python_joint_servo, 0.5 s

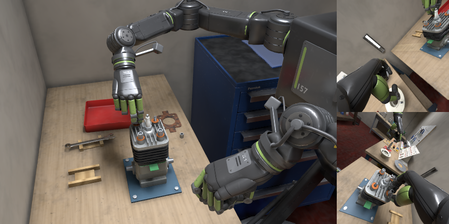R joints 89 60 -90 89 129 -63 -61, 493 -232 204, 2 15 -99, 19 97 15, 4, tips 14 37 124, 24 57 125, 6 56 125, -10 40 63, -21 39 57. L joints 101 54 -94 128 67 -68 57, 434 134 235, 0 0 -100, -92 39 0, 18, tips 17 -23 106, 17 -70 108, 6 -44 74, -10 -40 66, -21 -39 60. Torso joints 432. Base. Camera 666 440 706, -31 -76 -57, -93 38 0
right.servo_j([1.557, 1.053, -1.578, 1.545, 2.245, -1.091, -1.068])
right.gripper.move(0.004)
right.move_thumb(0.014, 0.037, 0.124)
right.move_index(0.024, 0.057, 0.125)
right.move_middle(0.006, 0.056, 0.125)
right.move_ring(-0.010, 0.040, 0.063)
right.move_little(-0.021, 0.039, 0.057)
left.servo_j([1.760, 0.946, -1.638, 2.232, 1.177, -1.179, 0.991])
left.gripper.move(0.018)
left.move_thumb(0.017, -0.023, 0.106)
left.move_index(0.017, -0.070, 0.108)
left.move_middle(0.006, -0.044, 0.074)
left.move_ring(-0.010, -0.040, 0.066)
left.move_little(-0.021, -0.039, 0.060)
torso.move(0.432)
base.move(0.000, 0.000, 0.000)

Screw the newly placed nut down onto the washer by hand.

right.servo_j([1.767, 1.154, -1.810, 1.935, 1.517, -0.782, 0.165])
right.gripper.move(0.000)
right.move_thumb(0.017, 0.049, 0.120)
right.move_index(0.022, 0.048, 0.122)
right.move_middle(0.006, 0.051, 0.122)
right.move_ring(-0.010, 0.040, 0.058)
right.move_little(-0.021, 0.040, 0.053)
left.servo_j([1.752, 0.945, -1.643, 2.231, 1.166, -1.175, 0.994])
left.move_middle(0.007, -0.044, 0.074)
torso.move(0.434)
